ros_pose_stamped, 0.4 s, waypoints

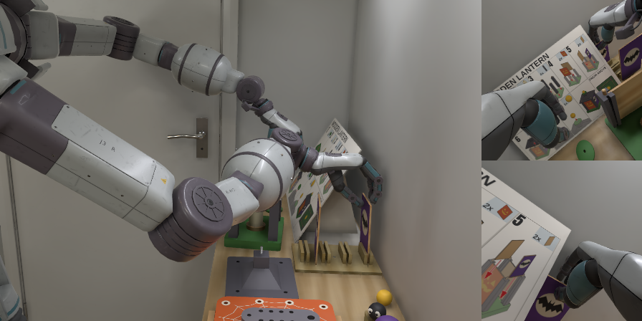R 863 130 987, 52 -15 -84, 81 -24 54, 15, tips 22 41 153, 30 75 155, 6 76 154. L 737 462 990, 0 0 -100, -94 34 0, 16, tips 21 -39 153, 30 -76 155, 6 -76 155. Base. Camera 335 -972 1414, 17 95 -27, 98 -17 2
right_pose: {position: {x: 0.8629, y: 0.1299, z: 0.9872}, orientation: {x: 0.768, y: 0.575, z: 0.169, w: 0.226}}
right_gripper: {position: 0.0146}
right_thumb: {thumb_x: 0.0216, thumb_y: 0.0406, thumb_z: 0.1530}
right_index: {index_x: 0.0297, index_y: 0.0755, index_z: 0.1547}
right_middle: {middle_x: 0.0059, middle_y: 0.0756, middle_z: 0.1544}
left_pose: {position: {x: 0.7366, y: 0.4619, z: 0.9901}, orientation: {x: 0.575, y: -0.818, z: -0.001, w: 0.000}}
left_gripper: {position: 0.0163}
left_thumb: {thumb_x: 0.0211, thumb_y: -0.0395, thumb_z: 0.1531}
left_index: {index_x: 0.0299, index_y: -0.0759, index_z: 0.1546}
left_middle: {middle_x: 0.0063, middle_y: -0.0765, middle_z: 0.1549}
base: {forward: 0.0000, left: 0.0000, turn_left: 0.000}

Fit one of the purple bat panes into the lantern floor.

right_pose: {position: {x: 0.8622, y: 0.1302, z: 0.9761}, orientation: {x: 0.771, y: 0.577, z: 0.162, w: 0.216}}
right_thumb: {thumb_x: 0.0217, thumb_y: 0.0403, thumb_z: 0.1530}
right_index: {index_x: 0.0297, index_y: 0.0753, index_z: 0.1547}
right_middle: {middle_x: 0.0058, middle_y: 0.0761, middle_z: 0.1550}
left_pose: {position: {x: 0.7367, y: 0.4619, z: 0.9904}, orientation: {x: 0.575, y: -0.818, z: -0.001, w: 0.000}}
left_gripper: {position: 0.0166}
left_thumb: {thumb_x: 0.0211, thumb_y: -0.0390, thumb_z: 0.1537}
left_index: {index_x: 0.0299, index_y: -0.0758, index_z: 0.1547}
left_middle: {middle_x: 0.0063, middle_y: -0.0766, middle_z: 0.1549}
base: {forward: 0.0002, left: 0.0000, turn_left: 0.000}
